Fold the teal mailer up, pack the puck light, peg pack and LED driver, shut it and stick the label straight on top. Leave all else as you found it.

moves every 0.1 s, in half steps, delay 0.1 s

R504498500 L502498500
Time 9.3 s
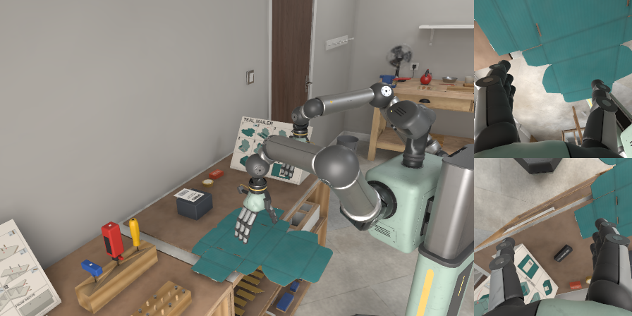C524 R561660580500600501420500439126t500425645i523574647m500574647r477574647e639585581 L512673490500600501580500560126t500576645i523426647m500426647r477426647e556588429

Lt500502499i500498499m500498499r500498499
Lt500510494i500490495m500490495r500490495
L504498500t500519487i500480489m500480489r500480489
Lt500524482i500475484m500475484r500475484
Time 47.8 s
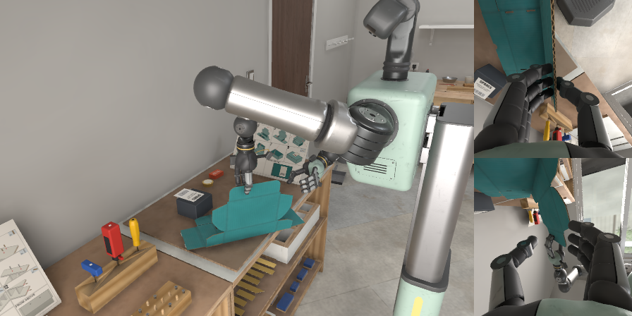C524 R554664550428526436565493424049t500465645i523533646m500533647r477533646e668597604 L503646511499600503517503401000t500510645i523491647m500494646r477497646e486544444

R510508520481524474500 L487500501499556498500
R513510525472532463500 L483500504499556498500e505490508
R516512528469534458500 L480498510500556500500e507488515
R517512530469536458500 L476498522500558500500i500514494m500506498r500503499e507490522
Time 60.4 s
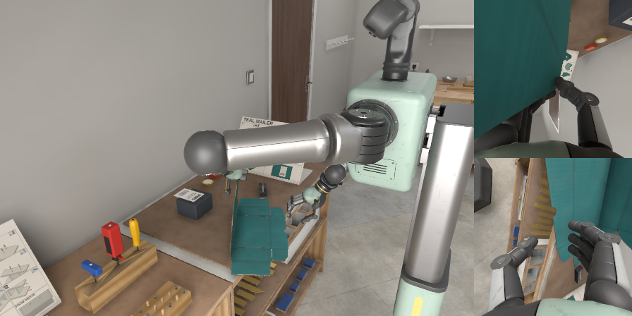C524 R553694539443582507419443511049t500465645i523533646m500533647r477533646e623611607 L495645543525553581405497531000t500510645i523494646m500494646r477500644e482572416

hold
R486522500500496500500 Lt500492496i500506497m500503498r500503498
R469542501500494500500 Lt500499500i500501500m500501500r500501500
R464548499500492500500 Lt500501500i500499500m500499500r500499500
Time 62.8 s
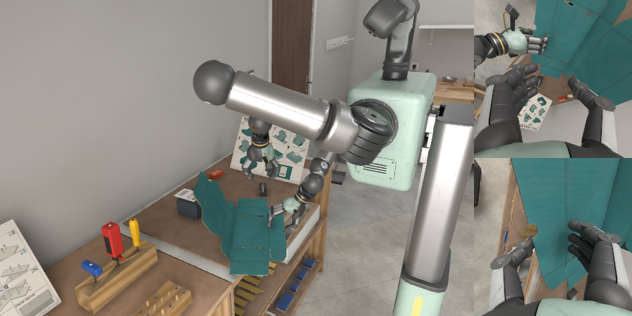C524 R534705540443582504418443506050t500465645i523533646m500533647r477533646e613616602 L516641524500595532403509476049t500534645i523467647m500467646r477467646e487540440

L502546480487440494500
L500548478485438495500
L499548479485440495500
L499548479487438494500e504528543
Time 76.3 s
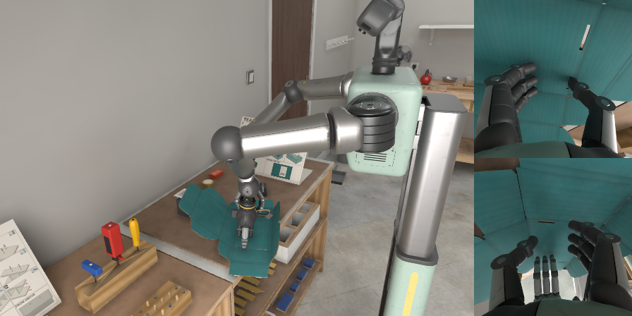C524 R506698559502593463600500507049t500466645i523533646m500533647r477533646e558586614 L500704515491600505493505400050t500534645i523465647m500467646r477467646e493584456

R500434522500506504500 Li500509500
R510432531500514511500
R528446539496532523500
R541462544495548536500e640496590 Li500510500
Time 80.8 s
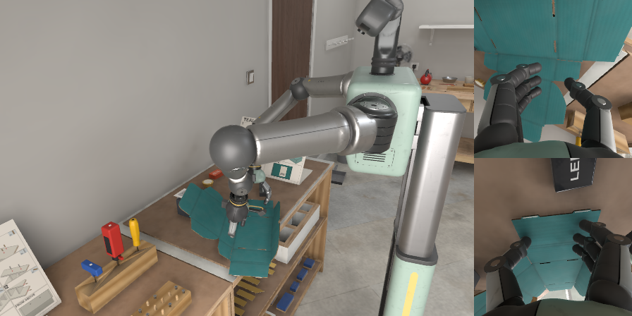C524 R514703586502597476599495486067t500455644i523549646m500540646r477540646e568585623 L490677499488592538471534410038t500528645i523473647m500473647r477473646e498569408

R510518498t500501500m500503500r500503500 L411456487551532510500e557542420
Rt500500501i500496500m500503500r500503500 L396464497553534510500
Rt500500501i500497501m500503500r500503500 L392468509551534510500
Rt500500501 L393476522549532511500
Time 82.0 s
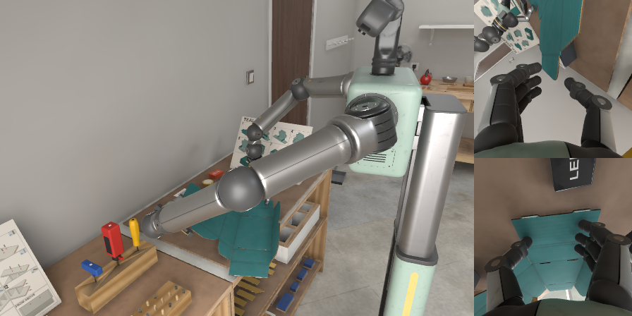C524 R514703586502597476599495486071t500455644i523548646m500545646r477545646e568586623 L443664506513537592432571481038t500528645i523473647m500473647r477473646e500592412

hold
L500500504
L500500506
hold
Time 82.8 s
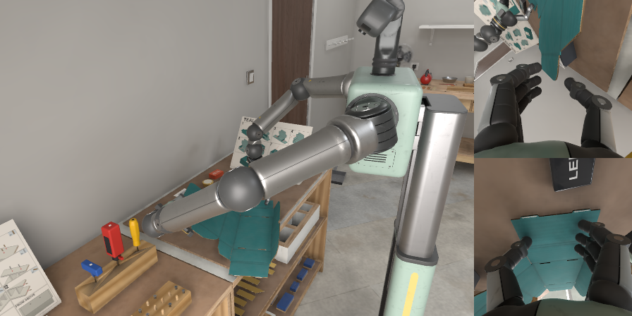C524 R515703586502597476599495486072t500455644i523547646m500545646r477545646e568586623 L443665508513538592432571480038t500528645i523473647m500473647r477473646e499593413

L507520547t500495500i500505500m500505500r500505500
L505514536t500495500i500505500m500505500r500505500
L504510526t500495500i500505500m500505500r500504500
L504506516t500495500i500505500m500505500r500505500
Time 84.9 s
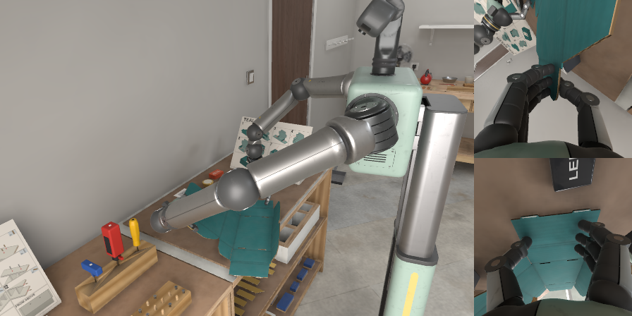C524 R515703586502597476599495486072t500455644i523547646m500545646r477545646e568586623 L445670521513537592432571481000t500509644i523494646m500493646r477491646e498598422

L569440491518516542500e510458432
L587436488520516548500
L596442487523516549500
L600454487523516549500
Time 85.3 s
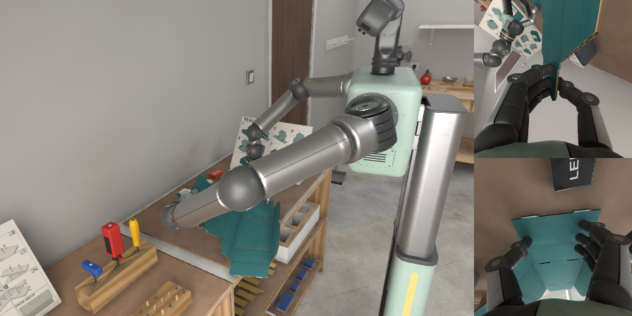C524 R514703586502597476599495486072t500456644i523548646m500545646r477545646e568586623 L457660519512530594415553494000t500509644i523494646m500493646r477492646e500590409

L602464487523516549500
L608474484524514551500e525488454
L606486487521510550500
L611496487517510551500
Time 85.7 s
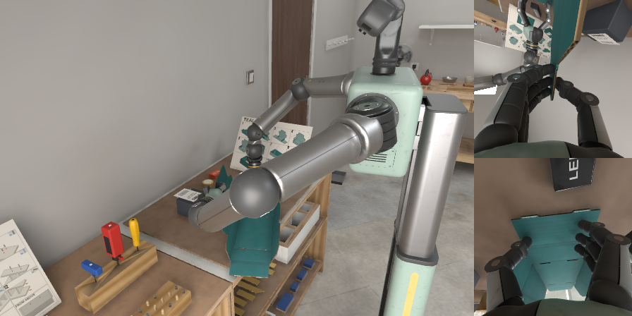C524 R515703586502597476599495486072t500455644i523547646m500545646r477545646e568586623 L479651516513519597402517510000t500508644i523494646m500493646r477491646e506586396

L610506486514510553500e529510465
L606518487510510554500e534522466
L605530488507510553500e529528476
L602542487507510553500e524532484
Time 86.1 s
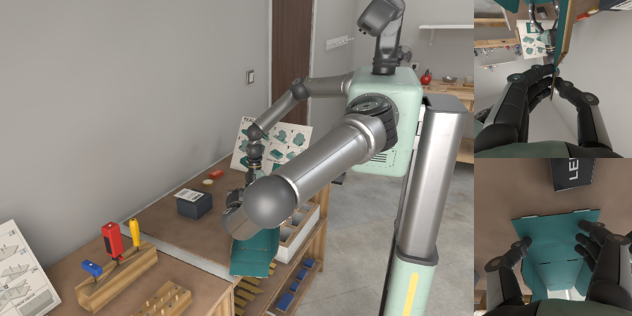C524 R515703586502597476599495486072t500455644i523547646m500545646r477545646e568586622 L502652513513515598404477516000t500508644i523494646m500493646r477491646e513588388

L598550486504510554500e521534492
L589560487498510556500e517530494
L582570490494512556500e513534501
L576580490492514557500
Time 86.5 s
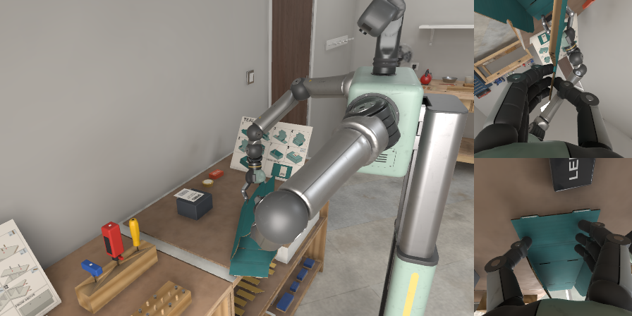C524 R515703586502597476599495486072t500455644i523547646m500545646r477545646e568586622 L524662510513518597423440522000t500508644i523494646m500493646r477491647e518594385

L565586492492514557500e508546514
L555594494491516555500e505550519
L545590494491516550500t500487493m500509496r500509495e499544526
L526558496493510533500
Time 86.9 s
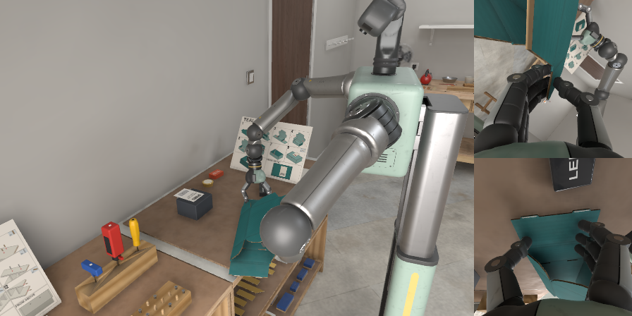C524 R515703586502597476599495486072t500455644i523547646m500545646r477545646e568586622 L539681508513530595457416532000t500508644i523494646m500492646r477491647e520603388

L512520498
Lt500487494r500511495
L506502498499502498500
hold
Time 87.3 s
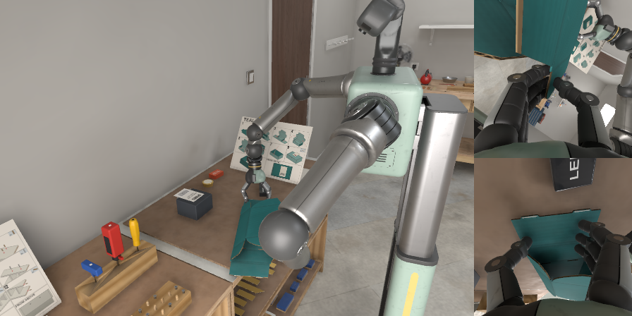C524 R514703586502597476599495486072t500456644i523548646m500545646r477545646e568586622 L541688508511534593471411536000t500508643i523495646m500492646r477490647e520607390

L501494497500500494500
L483456500503494473500
L463416504507486450500
L443404507509484441500
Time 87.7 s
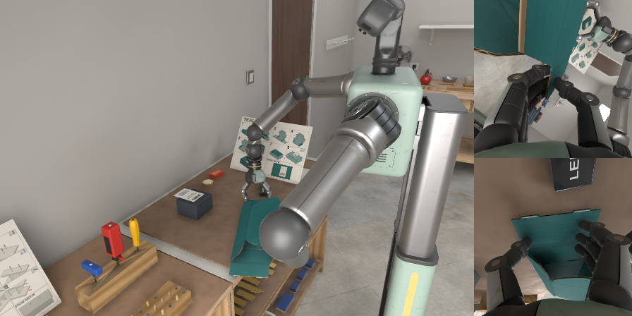C524 R514703586502597476599495486072t500456644i523548646m500545646r477545646e568586622 L540684508512532594463414534000t500508644i523495646m500493646r477490647e520605388

L429408510511486438500
L416416511511486438500
L411426513507488440500
L404438513503490441500e483476506
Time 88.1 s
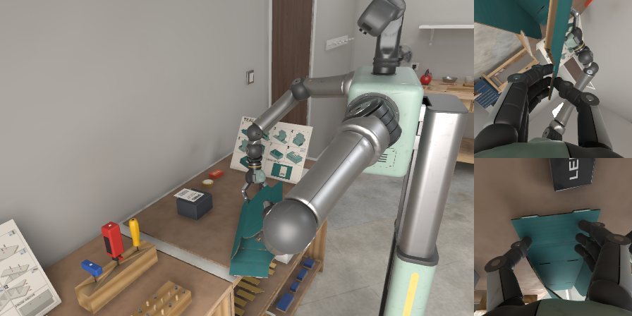C524 R514703586502597476599495486072t500455644i523547646m500545646r477545646e568586622 L525664509513519597425438522000t500508644i523494646m500493646r477491646e521597383

L394446515499490441500e479480512
L389458517494492440500
L399470515492492445500
L438484511496494467500
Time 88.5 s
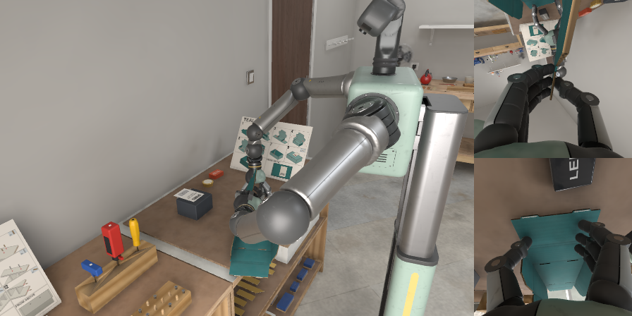C524 R514703586502597476599495486072t500455644i523547646m500545646r477545646e568586622 L503652512513514598404477516000t500509644i523494646m500493646r477492646e518593385

hold
L501498502
hold
hold
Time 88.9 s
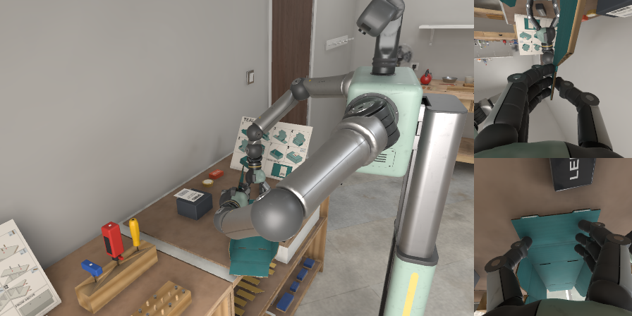C524 R514703586502597476599495486072t500455644i523547646m500545646r477545646e568586622 L494650513513514598401491514000t500509644i523494646m500493646r477492646e516593387

Lt500490495i500505498m500506497r500507497
Lt500496498i500502499m500502499r500502499
Lt500501500i500499500m500499500r500499500
hold
Lt500501500i500499500m500499500r500499500
Li500499500m500499500r500499500
Lt500503500i500497500m500497500r500497500
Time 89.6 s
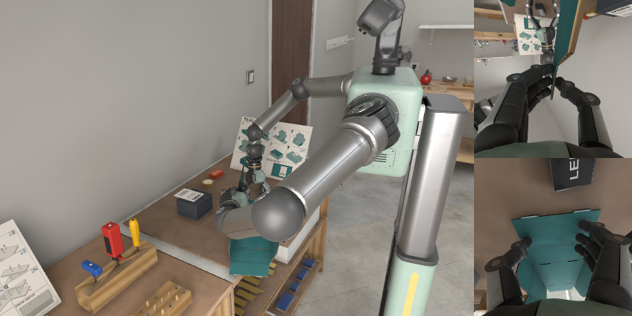C524 R514703586502597476599495486072t500455644i523547646m500545646r477545646e568586622 L495650513513514598401491514002t500511644i523493647m500491646r477490646e516593386

Lt500507500i500492500m500493500r500493500
Lt500511500i500488500m500490500r500490500
Lt500513500i500486500m500488500r500488500
Lt500513500i500487500m500487500r500487500
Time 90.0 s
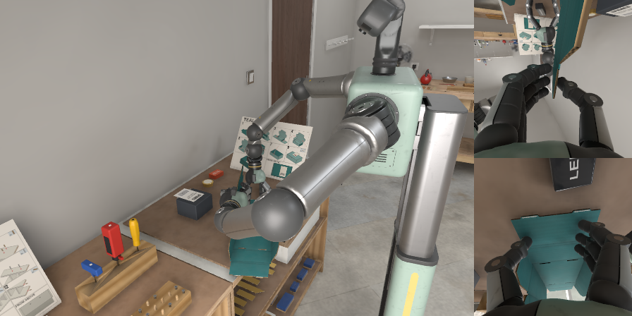C524 R514703586502597476599495486072t500455644i523547646m500545646r477545646e568586622 L495650513513513598401491514012t500516645i523486646m500486646r477485646e516593386

Lt500513500i500487500m500487500r500487500
Lt500512500i500489500m500488500r500489500
hold
hold
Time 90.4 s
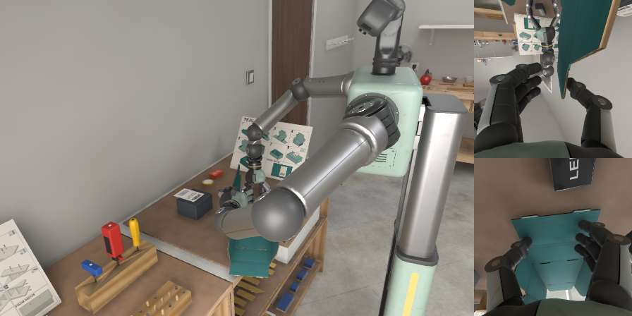C524 R514703586502597476599495486072t500455644i523547646m500545646r477545646e568586622 L495650513513513598401491514041t500530645i523471647m500471646r477470646e516593386

Li500498500
hold
hold
L502500499
L500498494
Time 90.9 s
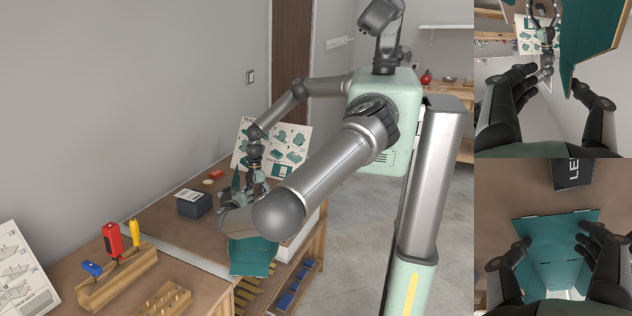C524 R514703586502597476599495486072t500455644i523547646m500545646r477545646e568586622 L495650513513513598401491514051t500535645i523467647m500467646r477467646e516593386

L498498484
L497494465
L501492452496500500500
L520494456483500500500
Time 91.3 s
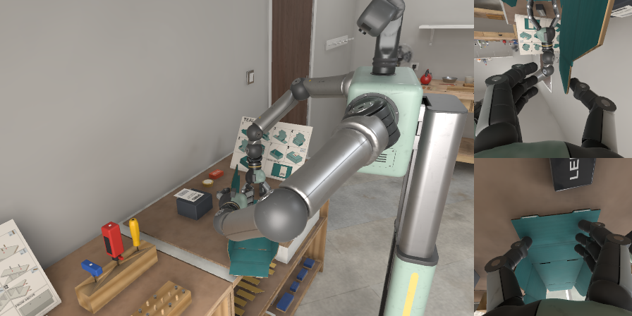C524 R514703586502597476599495486072t500455644i523547646m500545646r477545646e568586622 L494649509513514598401491514051t500535645i523467647m500467646r477467646e518591384

L544498468467500502500
L573504489448498505500t500499500
L592510510432498507500
L587522531427498506500e449476541
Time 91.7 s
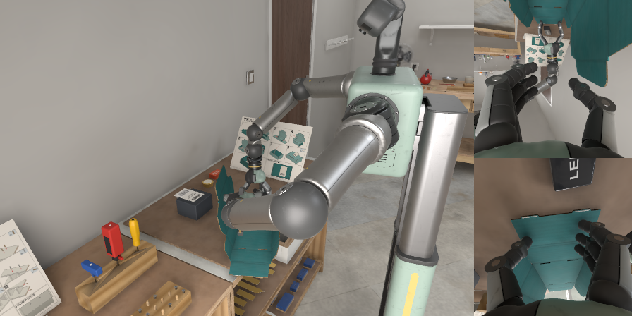C524 R514703586502597476599495486072t500455644i523547646m500545646r477545646e568586622 L503650502511537592401493514051t500535645i523467647m500467646r477467646e525582376

L572532547427498506500e398492597
L555532554434498506500e378502639
L542530553445498506500e383492665
L536528550453498505500
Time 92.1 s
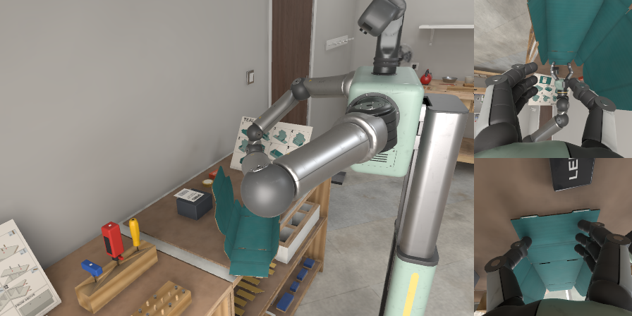C524 R515703586502597476599495486072t500455644i523547646m500545646r477545646e568586622 L520657510507578562401497515050t500535645i523467647m500467646r477467646e508580393

L537528552453498505500
L536532555455498505500
L533534558456498504500
L534544566461498504500
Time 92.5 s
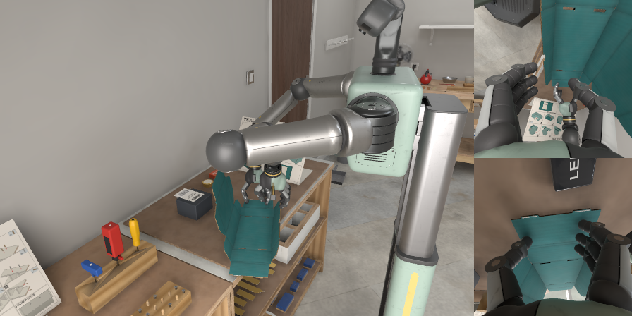C524 R514703586502597476599495486072t500456644i523548646m500545646r477545646e568586622 L527664520503595532401499515050t500535645i523467647m500467646r477467646e491576434

L529554577469498503500
L530562583474498504500e542516660
L526562584475498503500e558516651
L518542559484500502500e547514600
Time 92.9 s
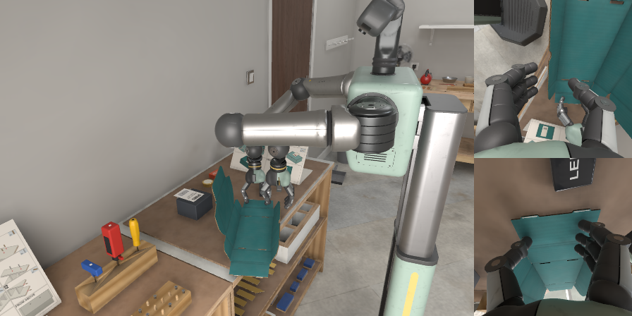C524 R514703586502597476599495486072t500455644i523547646m500545646r477545646e568586622 L534675536501600508401500513050t500535645i523467647m500467646r477467646e496578473

L509516522
hold
hold
hold
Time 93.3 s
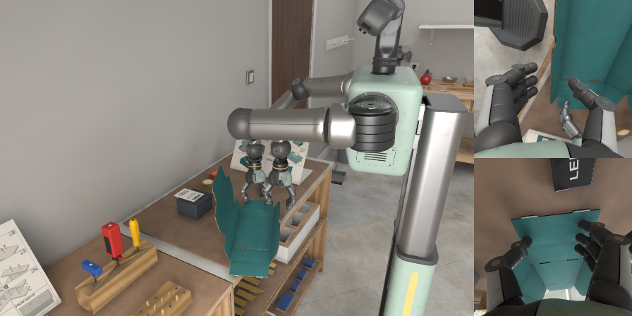C524 R514703586502597476599495486072t500455644i523547646m500545646r477545646e568585622 L536681543500600500401500513050t500535645i523467647m500467646r477467646e502580486

hold
L500528500
L495556498
L488562496
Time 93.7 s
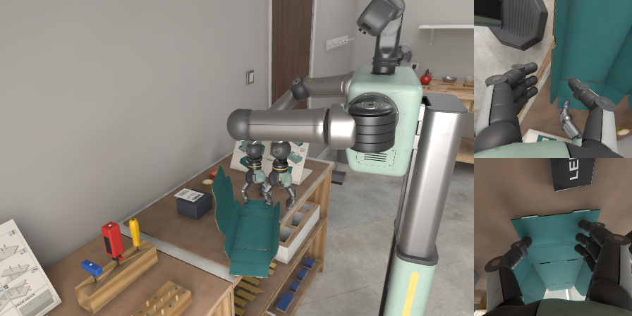C524 R515703586502597476599495486072t500455644i523547646m500545646r477545646e568586622 L536683543500600500401500513050t500535645i523467647m500467646r477467646e502581486

L481550496500500500500
L470532501
L459512505
L446496506
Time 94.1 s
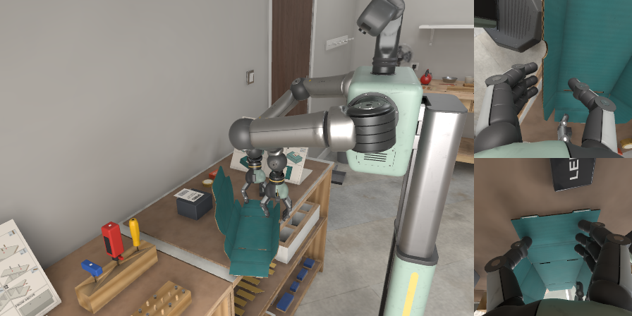C524 R515703586502597476599495486072t500455644i523547646m500545646r477545646e568585622 L532695543500600500401500513050t500535645i523467647m500467646r477467646e503588486

L438488507
L435496508
L439510508r500501500
L451516506m500502500r500502500
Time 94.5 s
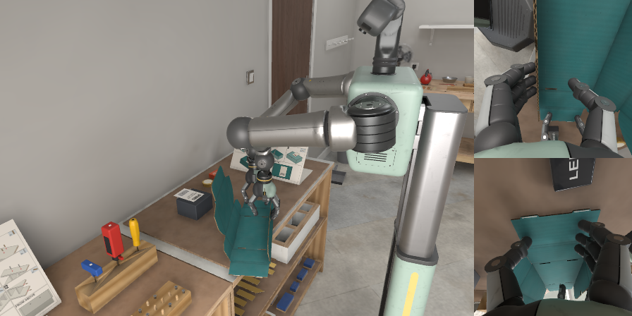C524 R514703586502597476599495486072t500455644i523547646m500545646r477545646e568586622 L519694545500600500401500513052t500535645i523465647m500465647r477465646e502586483

L465518503i500503499m500503500r500503500
L479514502i500504499m500504500r500504500
Li500505500m500505500r500505500
L497500499i500506500m500506500r500506500
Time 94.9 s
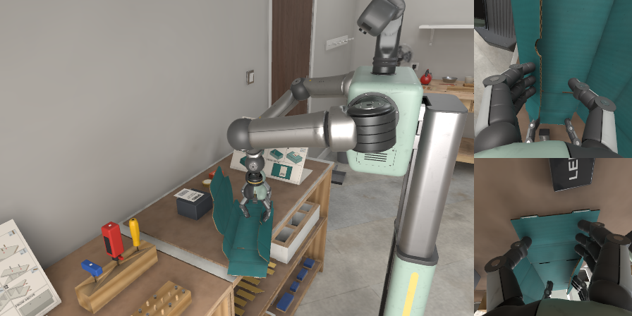C524 R515702586502597476599495485073t500455644i523547646m500545646r477545646e568586622 L512697546501600500401501514054t500535645i523464646m500463647r477463647e502587483

L506492498i500507500m500507500r500507500e499492503
L524480495m500507500r500507500e498480505
L542466492e496478501
L546454491m500504499
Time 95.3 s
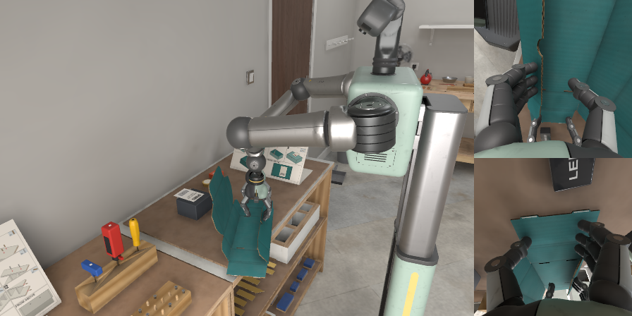C524 R514703586502597476599495485072t500455644i523547646m500545646r477545646e568586622 L515694546500600500401500513049t500535645i523468647m500468647r477467647e501585483

L541452489500496500500i500501499m500502499
L522450479500480500500i500498500
L500452468500462500500i500497500m500497500r500498500
L482460464503448501500r500497499
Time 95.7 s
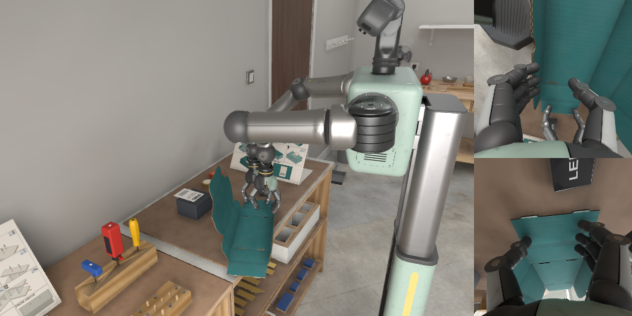C524 R514702586502597476599495486073t500455644i523547646m500545646r477545646e568586622 L522684543500600500400500507046t500535645i523470646m500471646r477471647e499580481

L472472461503438501500m500496500r500497499e481482456
L470486460502428499500r500498500e484480457
L474496465502424499500e487496460
L471502464503418501500e488508457
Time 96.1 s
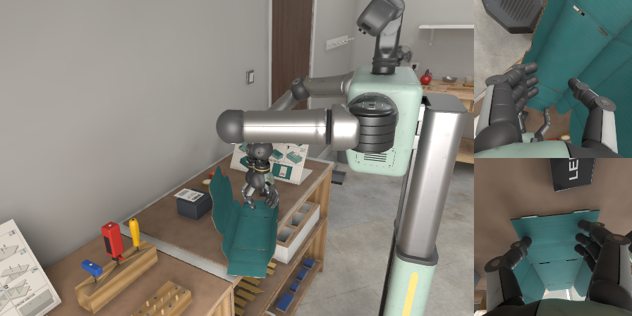C524 R514703586502597476599495486072t500455644i523547646m500545646r477545646e568585622 L517678535499600502408500462050t500535645i523468646m500467646r477468646e495576471

L471504464503418501500e490516457
L471510468503420501500e492522458
L475526469503424501500e495512470
L478550470503436501500e499518481
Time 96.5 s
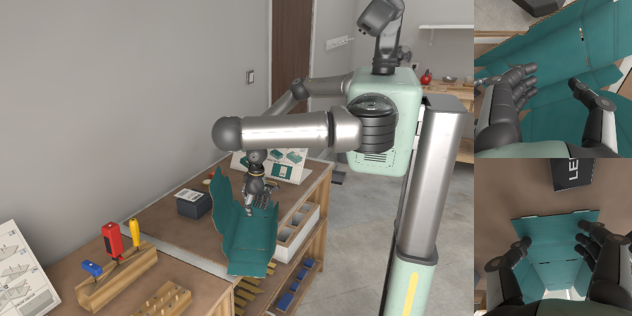C524 R514703586502597476599495486073t500455644i523547646m500545646r477545646e568586623 L511679527497600503447501415050t500535645i523468646m500467646r477467647e493579461

L482570477501452502500e502540484
L487580483501468502500e507558491
L494578490501482502500e510560494
L498562494500492500500
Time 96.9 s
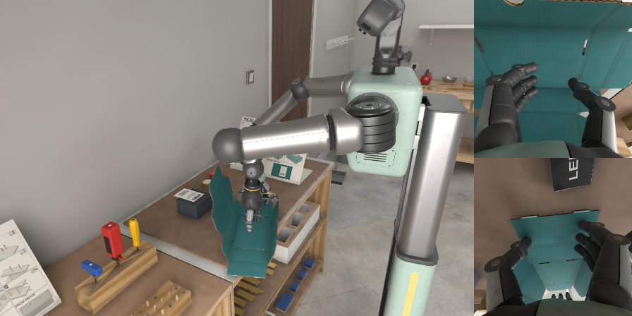C524 R514703586502597476599495486073t500455644i523547646m500545646r477545646e568586623 L506693522495600502483501401050t500535645i523468646m500467646r477467647e493587458

L502548499
L501534502
L500526500
L500520496501500502500i500498501
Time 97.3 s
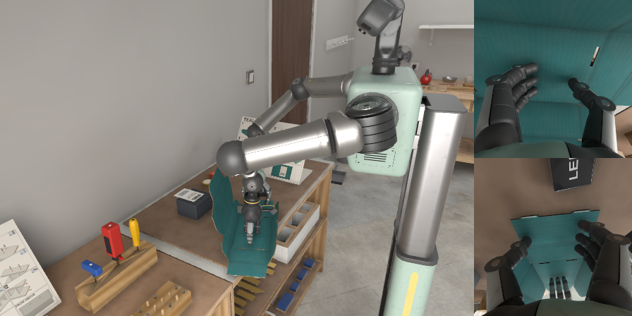C524 R514703586502597476599495486073t500455644i523547646m500545646r477545646e568586622 L506704522496600502487501401050t500535645i523469645m500467646r477467647e495595458

hold
Li500497502m500500501
Lt500500501
R508514499t500505500i500496500m500493500r500493500
R508494499t500516499i500490500m500488499r500487499 Li500496503
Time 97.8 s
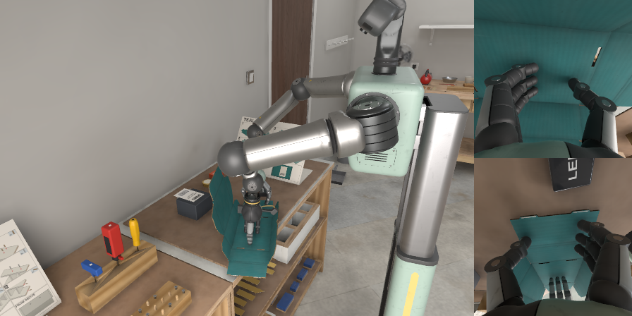C524 R515703586502597476599495486073t500454644i523546646m500545646r477545646e568586622 L506704522495600503487502401051t500535644i523469645m500467646r477467647e495595458

R503472501497498497500t500528495i500484499m500482498r500482498
R478460504489498498500t500535491i500481498m500481497r500480497 Li500495503
R458464508480496497500t500531490i500480497m500481497r500481497 Lt500499502i500494503
R442480511471496496500t500490504i500501502m500504502r500505502 Li500493503
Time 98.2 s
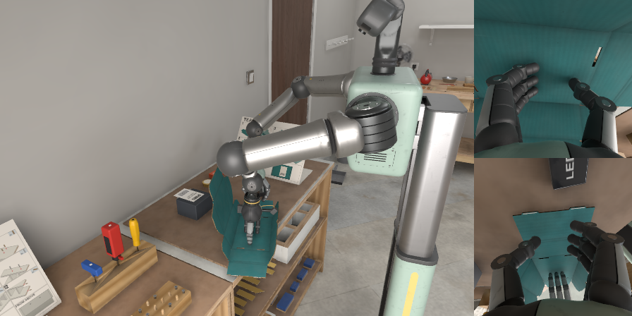C524 R514698587503596472599493487035t500476642i523532645m500529645r477528645e568583623 L506704522496600503487502401050t500536645i523470646m500468647r477467647e495595458

R432492513466496496500 Lt500498501
R447504507473498497500t500478507 Li500493503
R477506500487500501500t500488502i500504500 Li500492503
hold
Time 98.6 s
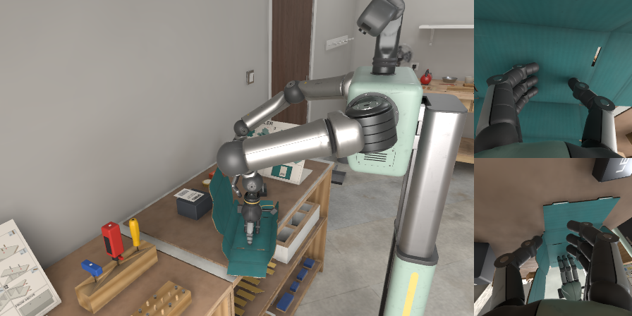C524 R501696589507588452599488492042t500471645i523532647m500531646r477531647e560588614 L506704522496600502487502401050t500535645i523469646m500467647r477467647e495595458

R502498499
R502498499500500500500 Li500491502
hold
Li500490502
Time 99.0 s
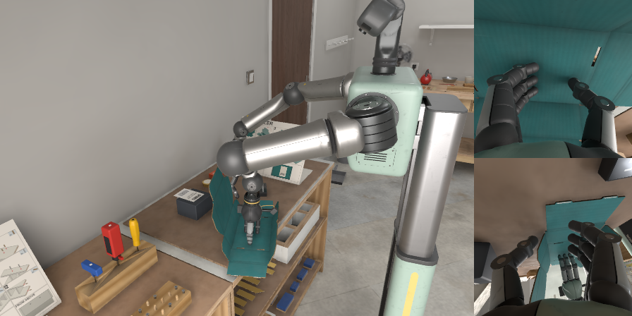C524 R501696589506587451599488492049t500466645i523533646m500533647r477533647e560588614 L506704522496600503487502401050t500535645i523469646m500467647r477467647e495595458

L499500498500500500500
Li500490502
hold
Lt500501499i500498500
